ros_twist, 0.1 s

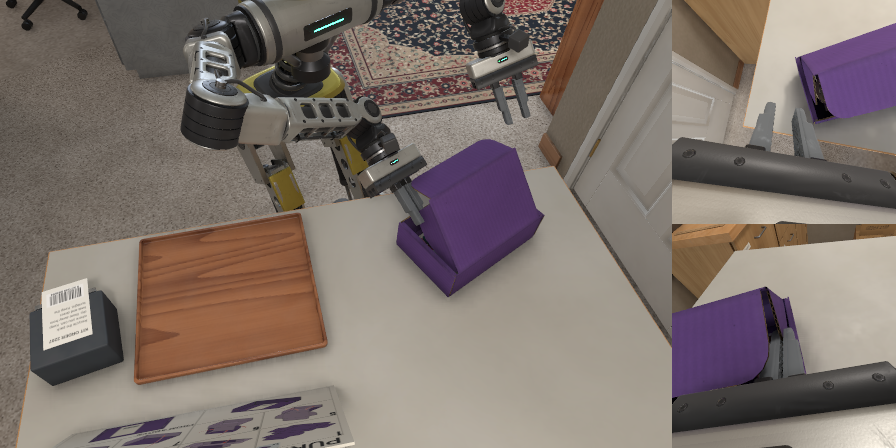R 507 -90 117, 87 -2 -50, -3 -100 -2, 2. L 477 166 200, 65 0 -76, -40 -85 -34, 22. Base. Camera 858 -523 822, -49 35 -80, 59 80 -2

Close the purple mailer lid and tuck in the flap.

right_twist: {linear: {x: 0.000, y: 0.000, z: 0.000}, angular: {x: 0.00, y: 0.00, z: 0.00}}
right_gripper: {position: 0.000}
left_twist: {linear: {x: 0.045, y: -0.139, z: 0.069}, angular: {x: 0.65, y: 0.78, z: -1.15}}
left_gripper: {position: 0.022}
cmd_vel: {linear: {x: 0.000, y: 0.000}, angular: {z: 0.00}}
